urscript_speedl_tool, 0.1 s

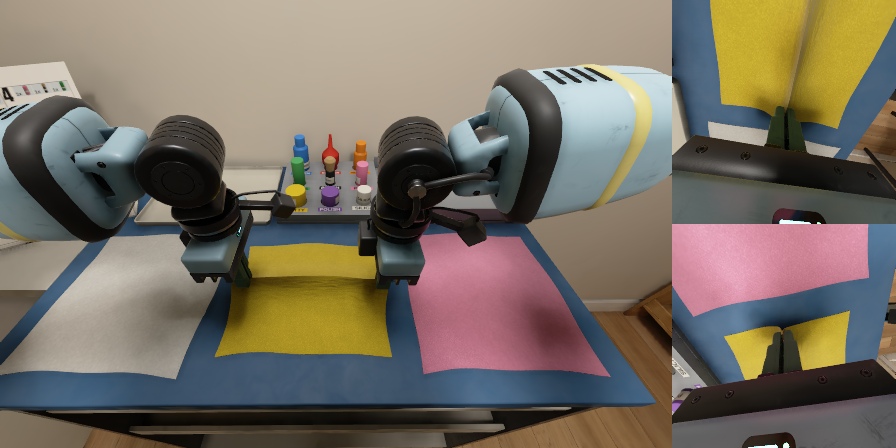R 73 345 223, -1 100 1, 0 1 -100, 2. L -146 345 227, 1 100 1, 0 1 -100, 2. Base. Head 0 45. Camera 389, 0 71 71, 100 0 0

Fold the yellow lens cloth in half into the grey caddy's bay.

speedl(in_tool([0.000, 0.002, -0.101, 0.00, 0.00, 0.00]), a=5) # right
rq_move(255) # right
speedl(in_tool([-0.002, -0.002, -0.105, 0.00, 0.00, 0.00]), a=5) # left
rq_move(255) # left
set_base([0.000, 0.000, 0.00])
set_head([0.00, 0.00])
